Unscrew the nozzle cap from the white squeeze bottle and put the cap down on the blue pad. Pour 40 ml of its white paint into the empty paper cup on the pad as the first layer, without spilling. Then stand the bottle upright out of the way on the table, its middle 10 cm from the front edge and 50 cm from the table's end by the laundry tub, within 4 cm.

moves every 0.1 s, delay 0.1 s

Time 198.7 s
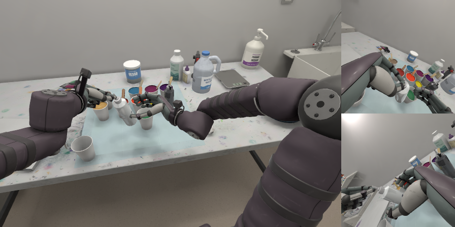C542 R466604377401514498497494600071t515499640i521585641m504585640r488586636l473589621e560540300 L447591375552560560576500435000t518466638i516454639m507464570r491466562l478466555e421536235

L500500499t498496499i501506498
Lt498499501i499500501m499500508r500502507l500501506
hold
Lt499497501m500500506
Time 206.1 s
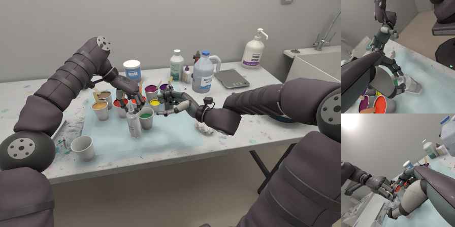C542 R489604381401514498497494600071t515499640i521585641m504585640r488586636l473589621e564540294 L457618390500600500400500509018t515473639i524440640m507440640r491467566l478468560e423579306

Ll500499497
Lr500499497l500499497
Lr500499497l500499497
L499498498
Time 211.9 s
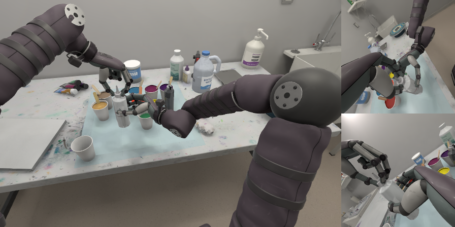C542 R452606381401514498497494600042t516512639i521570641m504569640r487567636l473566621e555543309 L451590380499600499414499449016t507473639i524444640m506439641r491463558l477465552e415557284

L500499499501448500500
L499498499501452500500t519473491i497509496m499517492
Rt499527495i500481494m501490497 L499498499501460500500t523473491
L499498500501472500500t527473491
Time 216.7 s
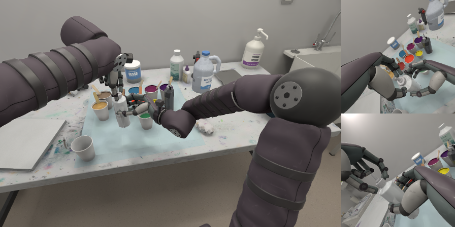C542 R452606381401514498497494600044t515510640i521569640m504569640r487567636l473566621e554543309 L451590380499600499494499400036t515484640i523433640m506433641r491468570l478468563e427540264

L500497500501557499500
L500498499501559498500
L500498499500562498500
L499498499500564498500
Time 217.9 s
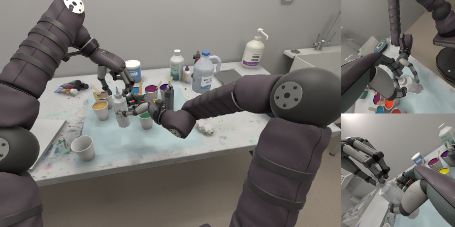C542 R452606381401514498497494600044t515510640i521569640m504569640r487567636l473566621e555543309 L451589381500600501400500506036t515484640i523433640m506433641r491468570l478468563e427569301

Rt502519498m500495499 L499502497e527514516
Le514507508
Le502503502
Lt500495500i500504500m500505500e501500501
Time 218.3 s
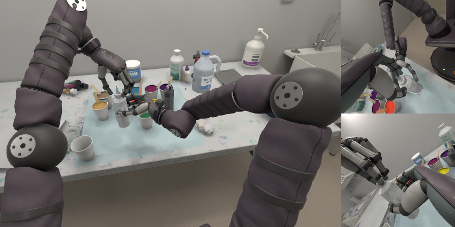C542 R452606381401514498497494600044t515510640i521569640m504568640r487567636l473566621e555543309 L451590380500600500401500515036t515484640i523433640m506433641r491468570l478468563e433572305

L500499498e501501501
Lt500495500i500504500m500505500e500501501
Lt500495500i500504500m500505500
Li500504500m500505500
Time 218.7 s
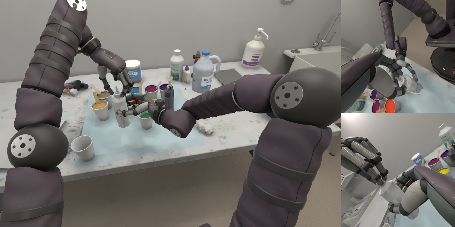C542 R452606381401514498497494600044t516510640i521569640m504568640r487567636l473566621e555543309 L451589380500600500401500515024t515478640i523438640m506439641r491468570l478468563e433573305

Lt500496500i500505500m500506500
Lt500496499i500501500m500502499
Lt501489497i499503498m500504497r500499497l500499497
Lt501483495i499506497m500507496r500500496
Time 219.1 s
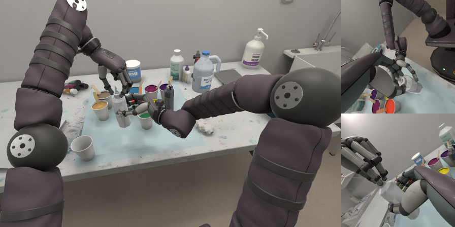C542 R452606381401514498497494600044t516510640i521569640m504568640r487567636l473566621e555543309 L451589380500600500401500515021t515477640i524439641m506441641r491468570l478468562e433572305

Lt501484496i499508497m500508496r500500496l500500497
L500498498500498500500t501484496i499509497m500509496r500499496l500499497
L500498498500491500500r500499496l500499497
R500499499500501500500 L500498498500483500500r500499497l500499497e457485478
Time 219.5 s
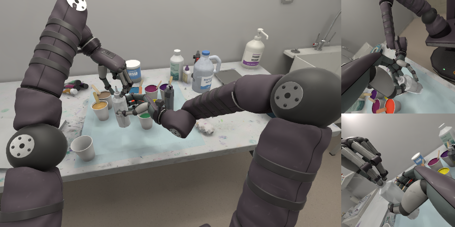C542 R452606381401514498497494600044t516510640i521569640m504568640r487567636l473566621e554543309 L451589381500600500401500514019t515474639i524440640m507441641r491467564l478467558e433572305

L500500497500478500500t502485496r500499497l500499497e457478471
L500500497500476499500
R500499498500502500500 L500500498500474499500t503484496r500499497l500499497e476476469
L500499498500463499500
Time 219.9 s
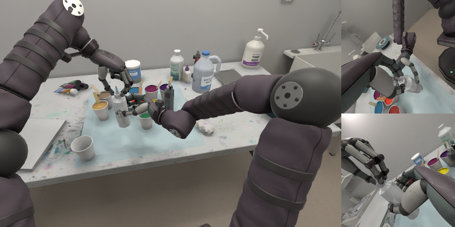C542 R452606381401514499498494600044t516510640i521569640m504568640r487567636l473566621e555543309 L451590380499600500401499485019t514474639i524440640m507441641r491466560l478466554e418564294

R500498498500503500500 L501499498500450500500t504484496r500499498l499499498
R500498498500503500500 L501499498500441500500
R500499498500503500500 L500499498501437499500r500498499
R500499498500503500500 L500500499501438499500
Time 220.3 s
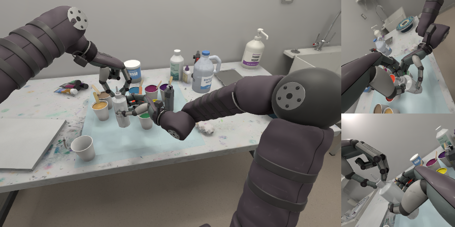C542 R452606381401514503502494600044t515510640i521569640m504568641r487567636l473566621e555542308 L451589380499600498430498428019t515474639i524440640m507441640r491464558l477465552e415550276

R500499498500503500500 L500499499502439500500
R500498498500503500500 L500499499501441500500
R500498499500503500500 L501499499501441500500
R499498498500503500500 L501499499501440501500
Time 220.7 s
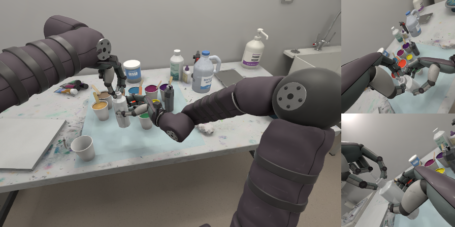C542 R452606381401514506505494600044t515510640i521569640m504569641r487567636l473566621e555542308 L450589380501600498495498400019t515475639i524440640m507441640r491463558l477465552e424541265

R499498498500504500500 L501499500501438501500e530497510
R500498498 L501499500501437502500
R500498498501503500500 L501499500501436502500
R500499498501503500500 L501500500500435502500
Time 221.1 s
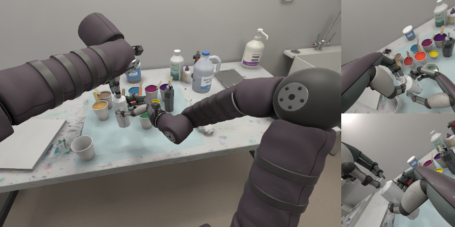C542 R452606381402514510509494599044t516510640i521569640m504569641r487567636l473566621e555542307 L450589380501600499564499423019t515475639i524440640m507441640r491463558l477465552e435541270

R500499498500504500500 L501499500500435502500
L501500499500438502500
R500498498500503500500 L501499499500444502500
L500499499499450501500
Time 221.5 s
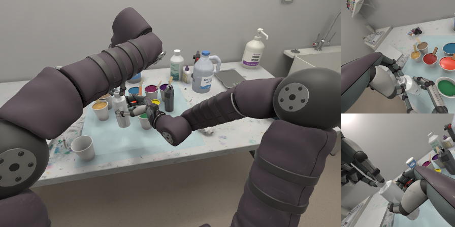C542 R452606381402514513512494599044t516511640i521570640m504569641r487567636l473566621e554542307 L450589381501600500598499479019t515475639i524440640m507441640r491463558l477465552e447547282

R500498497501502501500 L500498498499464501500
R500499498 L501497498
Rt499518497m500494497r501498500 L501496497500493501500
hold
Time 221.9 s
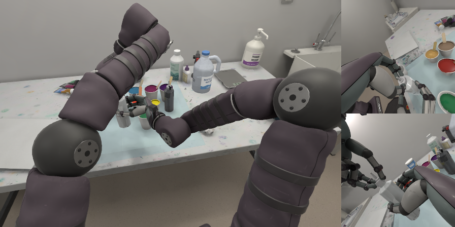C542 R452606381402513515515494599044t516510640i521570640m504568640r488567636l473566621e554541306 L451588380500600500598500519019t516475639i524440640m507441640r491463558l477465552e458560296

hold
hold
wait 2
L499500499
L498500499
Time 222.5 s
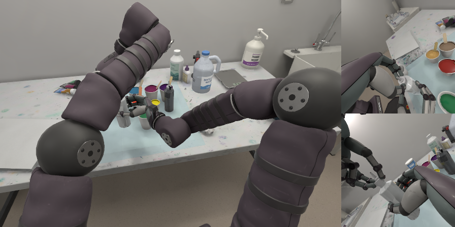C542 R452606381402514515515494599044t516510640i521570640m504569640r488567636l473566621e554541306 L451588380500600500598500519019t516475639i524440640m507441640r491463558l477465552e459560296

hold
hold
hold
L499494498e511504502
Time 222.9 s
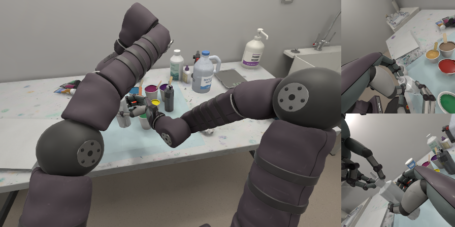C542 R452606381402514515515494599044t516510640i521570640m504569640r488567636l473566621e554542307 L450588380500600500598500519019t516475639i524440640m507441640r491463558l477465552e459560296

L498488499e522511505
L496482500500503500500e520512506
R501498499 L492482502500507500500e509507504
R508499502500498500500 L485488505500513500500e494492494
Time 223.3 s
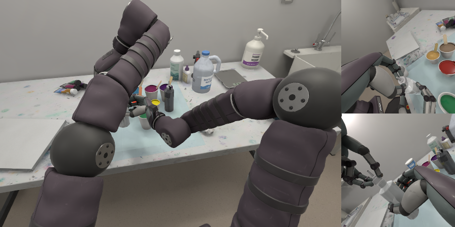C542 R452606381402513515515494599044t515510640i521569640m504568640r488567636l473566621e554541306 L450584381500600500598500517019t516475639i524440640m507441640r491463558l477465552e464563297

R518499507500496500500 L479496508500518500500e484481485
R532499513500494500500i500490498m500495499r500497499 L475500509501522500500t500484496e478474479
R542499518500492500500 L474502510501523500500
R548498520500491499500 L474502510501523500500
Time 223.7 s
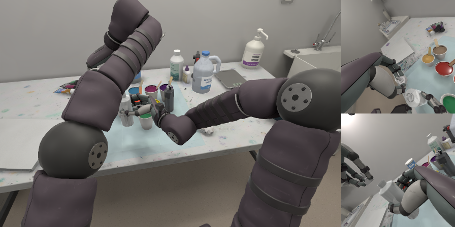C542 R459606384401513510510494599044t515510640i521569640m504569640r488567636l473566621e557542305 L443583384500600500600500496019t516475639i524440640m507441640r491463558l477465552e458556292

R549499521500491499500 L474504510501523500500
R542499517500492499500 L477512508501523500500
R533500513500494500500 L480522506501523500500
R519499506 L487539502501523500500
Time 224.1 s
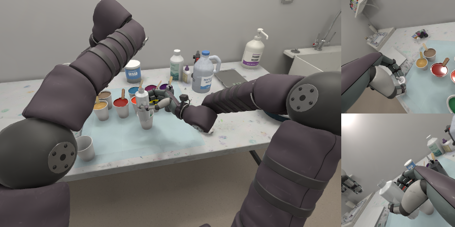C542 R475606390401514500499494600044t515510640i521569640m504569640r488567636l473566621e560543306 L434586388500600500595500468019t516475639i524440640m507441640r491463558l477465552e450549285

L492552499500523500500
L495561497500523500500
L497564496501523499500
L497565496501522499500
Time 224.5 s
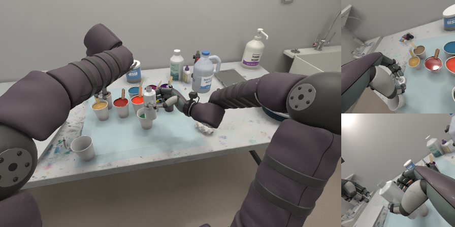C542 R479606392401513498497494600044t515510640i521569640m504569640r488567636l473566621e560543306 L431604388499600499582500443019t516475639i524440640m507441640r491463558l477465552e443544277

L496565496501522499500
R499499499 L496565497501522500500
L496565498501523500500
L496564498500522500500
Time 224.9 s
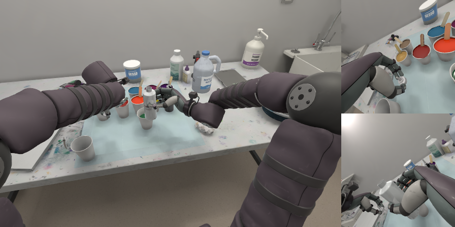C542 R479606392401513498498494600044t515510640i521569640m504569640r488567636l473566621e560543306 L430624387499600500566500425019t516475639i524440640m507441640r491463558l477465552e440544276

L496560498500521499500
L497550497500515499500
L499537498501509499500
L499524498
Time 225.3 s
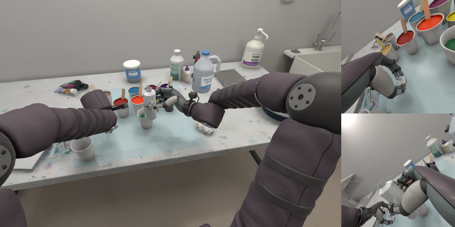C542 R478606392401514498498494600044t515510640i521569640m504569640r488567636l473566621e560543306 L429647387500600499544499410019t516475639i524440640m507441640r491463558l477465552e438547281

L499514499
L499507499
hold
hold
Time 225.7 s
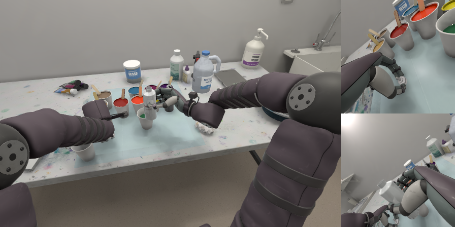C542 R478606392401513498498494600044t515510640i521569640m504569640r488567636l473566621e560543306 L429652387500600500542500409019t515475639i524440640m507441640r491463558l477465552e440548282

hold
hold
hold
hold
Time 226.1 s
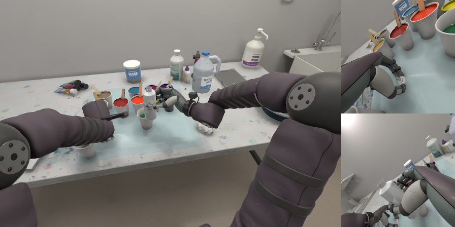C542 R478606392401513498498494600044t515510640i521569640m504569640r488567636l473566621e560543306 L429652387500600500542500409019t515475639i524440640m507441640r491463558l477465552e440548282

hold
Rt502519498
Lt501483496
Lt501487497i499506498m499506497r500501501l501500501
Lt500498499i499499499m499499499r500502505l501502505
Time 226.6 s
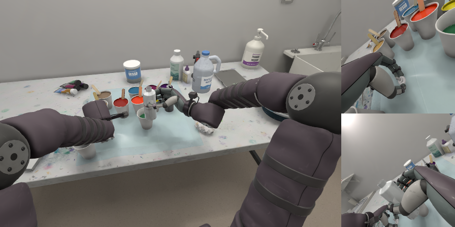C542 R478606392401513498498494600044t516510640i521569641m504569640r488567636l473566621e560543306 L429652387500600500543500409019t515475639i524440640m507441640r491463558l477465552e440548282

Lt500508500i500493500m500492500r500504511l501503508
L499500499t500510500i500492500m500490500l500501507
Lt500511501m500492501r500501506l500501506
Lt500505500m500497500r500501503l500501503
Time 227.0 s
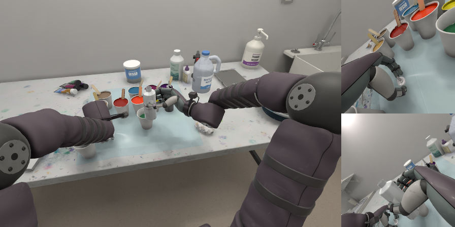C542 R478606392401513498498494600044t516510640i521569641m504569640r488567636l473566621e560543306 L429653387500600500543500410037t515484639i524432640m506432640r491467569l478467561e440548282

Lt500501500
hold
hold
hold
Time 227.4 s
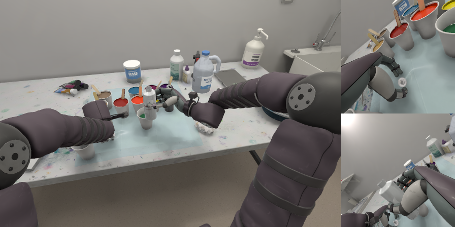C542 R478606392401513498498494600044t516510640i521569641m504569640r488567636l473566621e560543306 L429653387500600500543500410039t515485639i524431640m506431640r491468571l478468562e440548282

Rt501522497i499488497m501494498 L500488499
Rt501527495i499485495m501492497 L500475499
Rt501528495 L499456499
Rr500496499 L500444499
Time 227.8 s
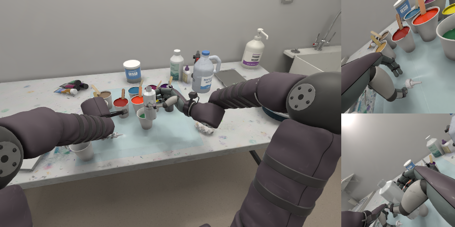C542 R478606392401513498498494600043t516511640i521569640m504568640r488567636l473566621e560543306 L429646387500600500543500410039t515485639i524431640m506431640r491468571l478468562e437546279

L500435499500501500500
L500437498
L500455498
Re494498501 L500477498
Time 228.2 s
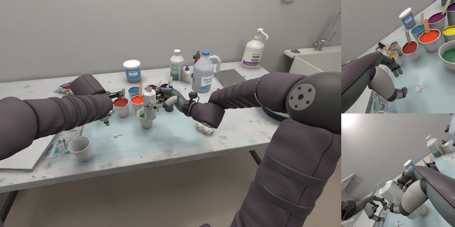C542 R478606392401513498498494600043t515511640i521569640m504568640r487567636l473566621e560543306 L429625387500600500542500409039t515485639i524431640m506431640r491468571l478468562e433543272

Re490497500
R499498499
Re488497500
L500499499
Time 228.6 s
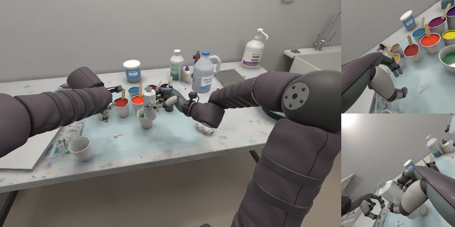C542 R478606392401513498498494600043t515511640i521569640m504568640r487567636l473566621e557542306 L429623387500600500542500409039t515485639i524431640m506431640r491468571l478468562e433543272

Re486496500
Re486497500
Re484497500
Re484497500
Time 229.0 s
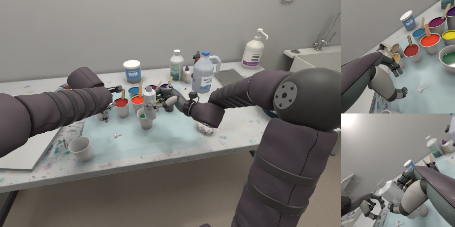C542 R478606392401514498498494600043t515511640i521569640m504568640r487567636l473566621e554541306 L429624387500600500542500409039t515485639i524431640m506431640r491468571l478468562e433543272

Re483497500
Re482497500
Re480497500
Re478498500
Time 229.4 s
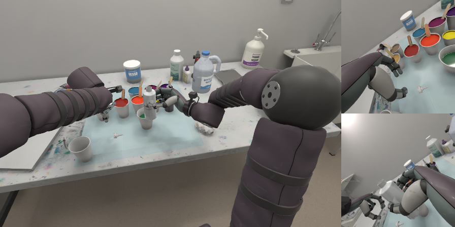C542 R478606392401514498498494600043t515511640i521569640m504568640r487567636l473566621e547540305 L429624387500600500542500409039t515485639i524431640m506431640r491468571l478468562e433543272

Re475498500
Re472499500
Re468499501
R498499498500500499500e468500499 L497496498
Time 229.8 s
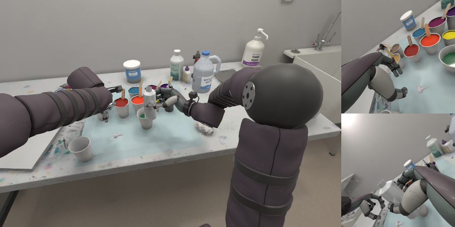C542 R478606392401514498498494600043t515511640i521569640m504568640r487567636l473566621e538539305 L429624387500600500542500409039t515485639i524431640m506431640r491468571l478468562e433543272

R493498495501500498500e477498494 L488485494
R486497489501501495500e486495485 L476475489
R473494481501502491500e498490472 L460474483
R461492473502503487500e507487461 L448482478
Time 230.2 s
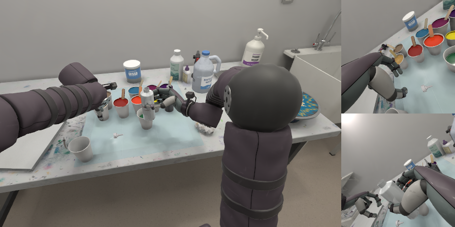C542 R474606389402519500498493600043t515511640i521569640m504568640r487567636l473566621e532537300 L422617384500600500542500409039t515485639i524431640m506431640r491468571l478468562e429541268

R452492469502504484500e513487456 L442488476
R449492466502504483500e511489456 L442491475
R447492464502504482500 L442491475
R445491462503504481500 L441491475
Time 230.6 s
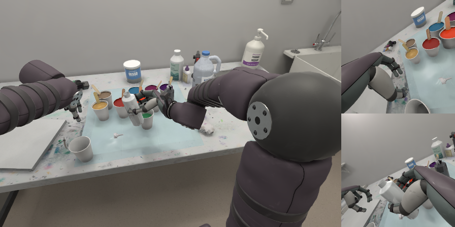C542 R458605379408538505502491600043t515511640i521569640m504568640r487567636l473566621e536533285 L402614376500600500542500409039t515485639i524431640m506431640r491468571l478468562e422540260

R443491462503504481500 L439490475
R444492463503504481500 L439490474
R451495469502504480500 L439490474
R461499476502503479500 L440490474
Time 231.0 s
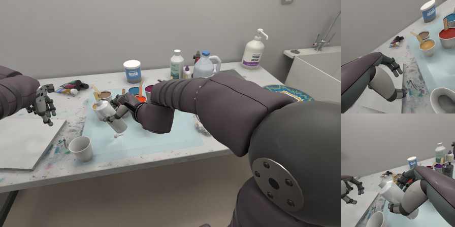C542 R442604368418556510504487599043t515511640i521569640m504568640r487567636l473566621e531532274 L384611368500600500542500409039t515485639i524431640m506431640r491468571l478468562e418540255

R474501486503502478500 L440490475
R484503493503501478500 L440490475
R490505496502500477500 L440490475
R491508496501500477500 L441490475
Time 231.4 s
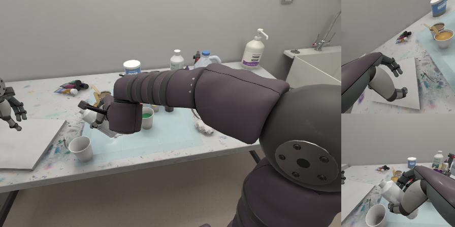C542 R433606363435575514502483599043t516511640i521569640m504568640r487567636l473566621e536533280 L362608359500600500542500409039t515485639i524431640m506431640r491468571l478468562e413542252

R491510497501500477500e475502505 L449492478
R491512498501500477500e468503501 L460494483
R492514498501499477500e465504500 L477496489
R493515499501499477500
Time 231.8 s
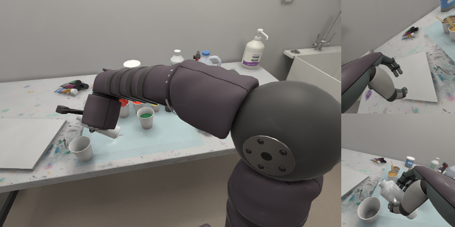C542 R431611363462591516497481598043t516511640i521569640m504568640r487567636l473566621e527534283 L344606351500600500542500409039t515485639i524431640m506431640r491468571l478468562e408544252

R493515498501500477500 L499497498
R494514499501500478500
R494512499501500481500
R496510500501500485500
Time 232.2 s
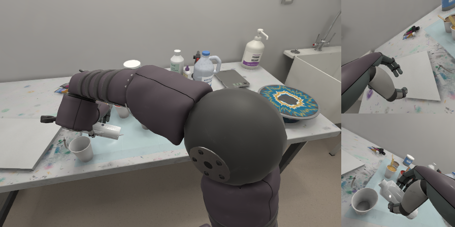C542 R429617362487598517491482598043t516511640i521569640m504568640r487567636l473566621e514536283 L344605351500600500542500409039t515485639i524431640m506431640r491468571l478468562e407544252

R498506499501500489500
R500503499t501529494i500485496m500492498l500499500
R501501499500500497500
R501500499500500499500
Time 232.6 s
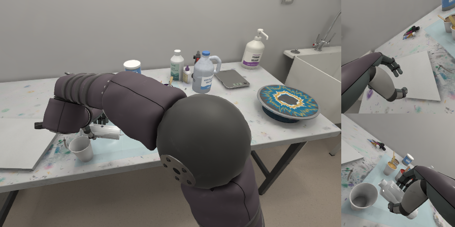C542 R429619362497598518490482598043t516511640i521569640m504568640r487567636l473565621e509538283 L344605351500600500542500409039t515485639i524431640m506431640r491468571l478468562e408544252

R501499500
hold
hold
hold
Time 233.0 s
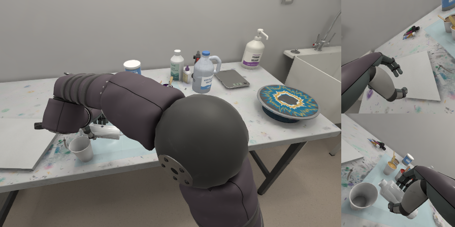C542 R429620363497598518489482598043t516511640i521569640m504568641r487567636l473565621e509538283 L344605351500600500542500409039t515485639i524431640m506431640r491468571l478468562e408544252

hold
R502498499 L502499500
R503499500 L503499501
hold
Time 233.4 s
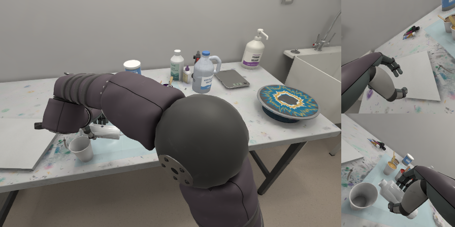C542 R429619362497598518489482598043t516511640i521569640m504568641r487567636l473565621e509538283 L344605351500600500542500409039t515485639i524431640m506431640r491468571l478468562e408544252

hold
R502498499
hold
hold
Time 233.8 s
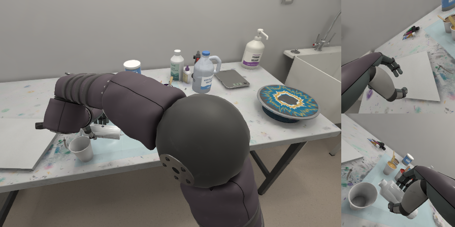C542 R429619363497598518489482598043t516511640i521569640m504568641r487567636l473565621e509538283 L344605351500600500542500409039t515485639i524431640m506431640r491468571l478468562e408544252

hold
hold
hold
hold
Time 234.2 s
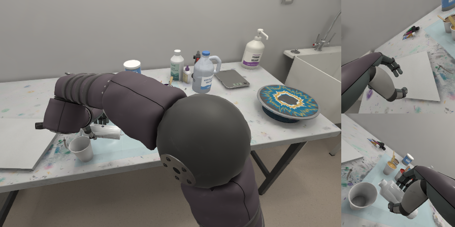C542 R429619363497598518489482598043t516511640i521569640m504568641r487567636l473565621e509538283 L344605351500600500542500409039t515485639i524431640m506431640r491468571l478468562e408544252

hold
hold
hold
hold
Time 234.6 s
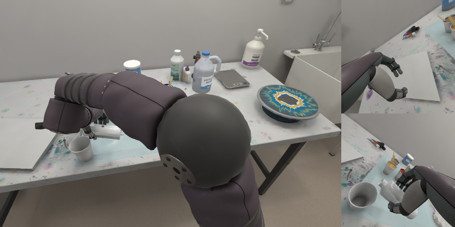C542 R429619363497598518489482598043t516511640i521569640m504568641r487567636l473565621e509538283 L344605351500600500542500409039t515485639i524431640m506431640r491468571l478468562e408544252

R498501496500500496500
R496503493501499492500
R493505491501499490500
R493505491501500489500e477508493
